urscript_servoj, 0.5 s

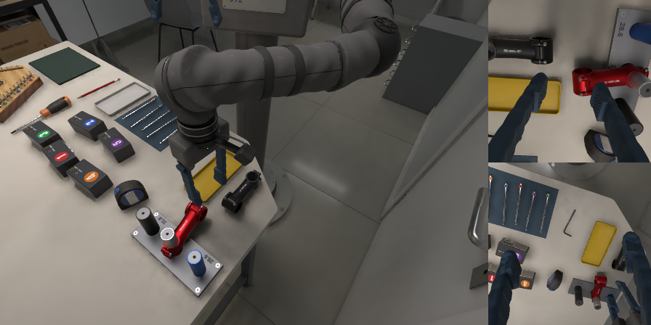R joints 111 38 -76 129 -103 124 -128, 319 -117 354, 0 0 -100, 0 100 0, 124. L joints 80 8 -79 68 -142 115 79, 605 -10 133, 3 0 -100, 85 -53 2, 55. Camera 892 115 586, -63 -11 -77, -18 98 1
servoj([1.9287, 0.6655, -1.3182, 2.2513, -1.8003, 2.1638, -2.2254]) # right
rq_move(0) # right
servoj([1.4036, 0.1343, -1.3865, 1.1923, -2.4751, 2.0143, 1.3747]) # left
rq_move(143) # left

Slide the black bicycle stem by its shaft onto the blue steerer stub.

servoj([1.3601, 0.2118, -1.3825, 1.3205, -2.4997, 2.0831, 2.1236]) # left
